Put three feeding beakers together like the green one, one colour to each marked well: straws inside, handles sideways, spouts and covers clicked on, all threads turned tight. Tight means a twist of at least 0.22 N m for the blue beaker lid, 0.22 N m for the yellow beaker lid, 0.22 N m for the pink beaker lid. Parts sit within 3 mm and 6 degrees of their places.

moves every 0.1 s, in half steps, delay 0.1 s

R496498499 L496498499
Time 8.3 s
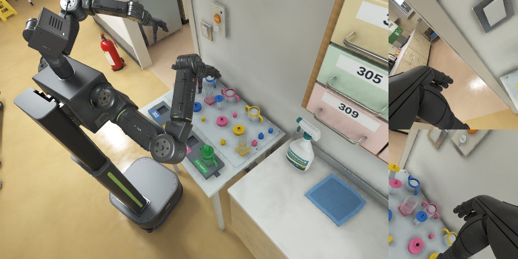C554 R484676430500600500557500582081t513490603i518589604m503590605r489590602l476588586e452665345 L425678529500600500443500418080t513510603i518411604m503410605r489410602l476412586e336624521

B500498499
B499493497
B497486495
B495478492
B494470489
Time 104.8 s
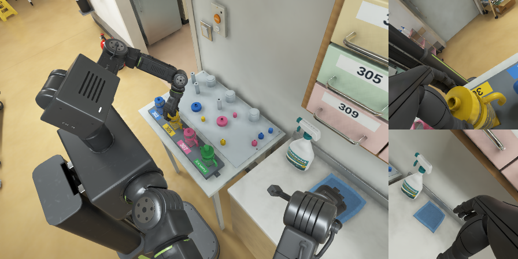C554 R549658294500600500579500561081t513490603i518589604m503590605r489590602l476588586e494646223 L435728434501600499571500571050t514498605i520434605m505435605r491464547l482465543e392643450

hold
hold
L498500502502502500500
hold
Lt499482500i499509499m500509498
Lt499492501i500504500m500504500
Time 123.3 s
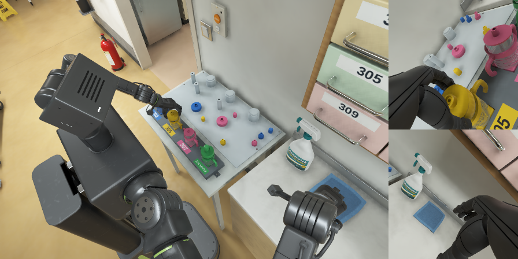C554 R549658294500600500579500561081t513490603i518589604m503590605r489590602l476588586e494646223 L435730435498600500402498481050t514492605i520429605m505429605r492466553l482467548e350646438

L500498502501590496500
L500498502500602498500r500500498l500500498
L502498500498616498500
L502498500496630497500e578504540
L502498498496638499500m500514497r500499498l500499498
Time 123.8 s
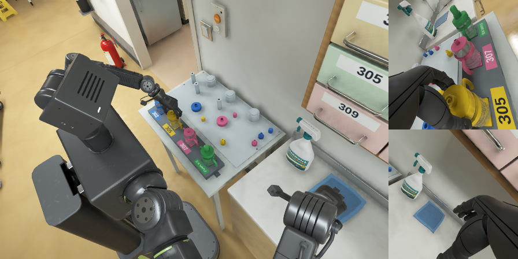C554 R549658294500600500579500561081t513490603i518589604m503590605r489590602l476588586e494646223 L435730435499600502412498547050t514492605i520429605m505429605r492467550l482466545e355646440

L500498500496642499500
L500498500498644500500
L500498498498644502500e615508528
Re502502500 L500500498500644502500t498478496r500499499e616504522
L500500498500642502500e623488517
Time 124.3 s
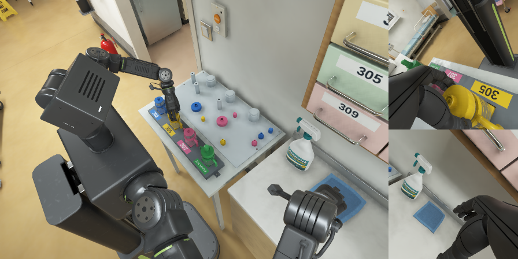C554 R549658294500600500579500561081t513490603i518589604m503590605r489590602l476588586e494646223 L436730435501600501490499599050t514493605i520430605m505429605r492466548l482465543e374648447

L500500498500640502500e622472511
L500498500502620502500e605458506
L498498502502594502500e583458502
L498498502502558502500
hold
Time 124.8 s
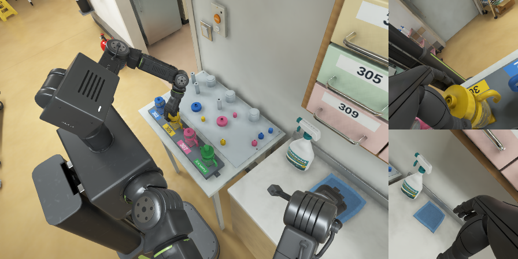C554 R549658294500600500579500561081t513490603i518589604m503590605r489590602l476588586e494646223 L436730435501600500571499571050t513493604i520430605m505429605r492465547l482465543e395643450

hold
L498498502500504500500
hold
hold
hold
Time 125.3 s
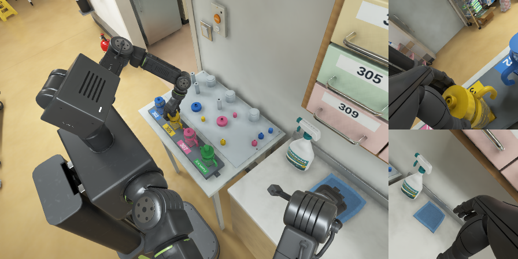C554 R549658294500600500579500561081t513490603i518589604m503590605r489590602l476588586e494646223 L436730435500600500579500561050t512493604i520430605m505429605r492465547l482465543e399641449

Lt499486499i500506500m500508499r500499500
Lt500498500i500501500m500501500r500499500
Lt500501500i500499500m500499500r500501500
L498500500500496498500t500501500i500499500m500499500r500501500
L498498500500468500500t500502500i500498500m500498500
L498498498500434500500t500502500i500497500m500498500
L498498500500400500500t500505500i500494500m500494500r500500502l500500501e441508502
L496498499500380500500t500504500m500496500r500501503l500501503
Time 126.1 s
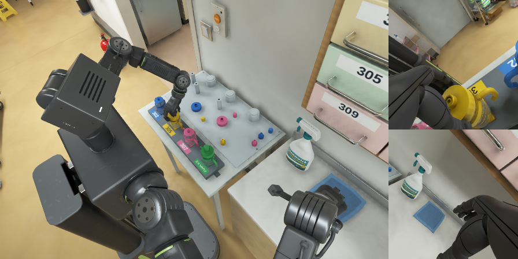C554 R550658294500600500579500561081t513490603i518589604m503590605r489590602l476588586e494646223 L436729435500600500570500571057t512496604i520427605m505426605r492465547l482465543e396642450

L496500499500370500500t500502500i500498500r500501506l501502503
L496500499500366500500l500501504e385522486
L498498500500366498500
L498498502500364498500r500500502l500500503
L498498502500364498500r500500502
